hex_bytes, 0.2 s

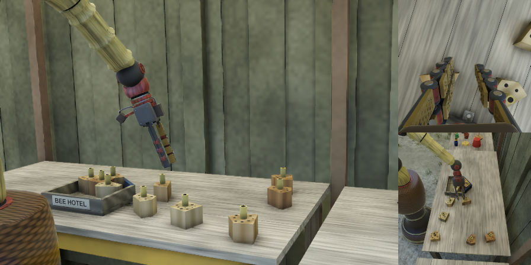R -108 275 1344, 34 94 -3, -8 0 -100, 32. Camera 416, 0 15 99, 100 3 0

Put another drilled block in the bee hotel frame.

A2D8028D77877FA943C27
